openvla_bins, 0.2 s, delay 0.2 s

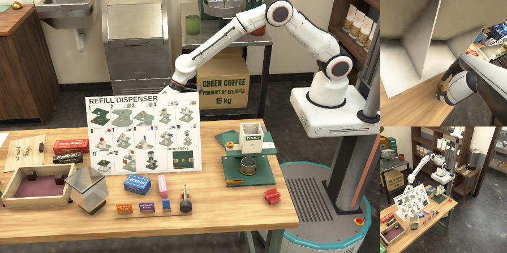R -105 20 1494, 4 79 61, -82 37 -44, 21, tips 21 37 177, 21 97 178, 9 62 105, -14 57 94, -30 55 85. Base. Camera 940, -3 -80 -61

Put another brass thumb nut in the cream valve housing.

128 128 128 128 128 128 19 128 130 128 128 126 128 128 128 128 128 128 128 128 128 128 128 128 128
